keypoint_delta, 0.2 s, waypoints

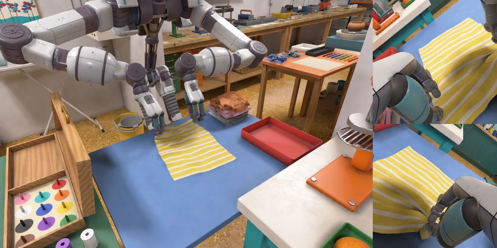R -152 531 843, 0 100 1, 50 1 -86, 0, tips 24 54 149, 32 71 154, 7 66 152. L 13 533 951, 0 100 1, -45 -1 89, 18, tips 21 -39 153, 30 -77 155, 5 -77 155. Base. Camera 585, -2 51 86, 100 5 0

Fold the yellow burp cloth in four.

R500500500t501522489i497480491m500495497 L498501501497501506503501494t501503500i500497500m500496500 B499500500
